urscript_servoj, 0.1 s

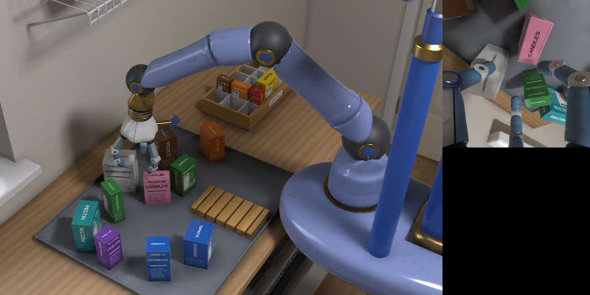R joints -29 39 -11 84 9 52 -94, 574 212 139, 9 5 -99, -34 94 1, 67, tips 0 -41 146, 36 21 146, -36 21 146. Torso joints 574. Base. Camera -265 1196 1273, 39 -65 -65, -85 -52 1
servoj([-0.5113, 0.6806, -0.1875, 1.4719, 0.1634, 0.9009, -1.6422])
rq_move(135)
set_thumb([0.000, -0.041, 0.146])
set_index([0.036, 0.021, 0.146])
set_middle([-0.036, 0.021, 0.146])
set_torso([0.574])
set_base([0.000, 0.000, 0.0000])

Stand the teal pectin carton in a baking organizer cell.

servoj([-0.5803, 0.7553, -0.1714, 1.3361, 0.1416, 0.9409, -1.5673])
rq_move(134)
set_base([0.000, 0.000, -0.0001])
